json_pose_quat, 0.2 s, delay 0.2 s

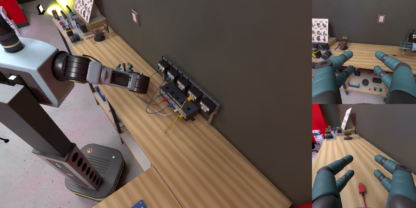R 555 -180 981, 88 44 -19, 45 -89 0, 43, tips 19 -30 131, 19 29 131, -19 30 131, -19 -30 131. L 397 363 1168, 83 -52 -21, -53 -85 0, 44, tips 19 30 131, 19 -30 131, -19 -30 131, -19 30 131. Base. Camera -380 -666 1852, 60 16 -79, 25 -97 0
{"right": {"position": [0.555, -0.180, 0.981], "rotation": [0.146, -0.751, -0.177, -0.619], "gripper": 0.043, "thumb": [0.019, -0.030, 0.131], "index": [0.019, 0.029, 0.131], "middle": [-0.019, 0.030, 0.131], "ring": [-0.019, -0.030, 0.131]}, "left": {"position": [0.397, 0.363, 1.168], "rotation": [0.176, 0.747, -0.215, 0.603], "gripper": 0.044, "thumb": [0.019, 0.030, 0.131], "index": [0.019, -0.030, 0.131], "middle": [-0.019, -0.030, 0.131], "ring": [-0.019, 0.030, 0.131]}, "base": [0.000, 0.000, 0.000]}

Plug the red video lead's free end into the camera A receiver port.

{"right": {"position": [0.561, -0.173, 0.910], "rotation": [0.215, -0.731, -0.268, -0.590], "index": [0.019, 0.030, 0.131], "ring": [-0.019, -0.031, 0.131]}, "left": {"rotation": [0.176, 0.747, -0.216, 0.604], "thumb": [0.019, 0.031, 0.131], "index": [0.019, -0.031, 0.131]}}
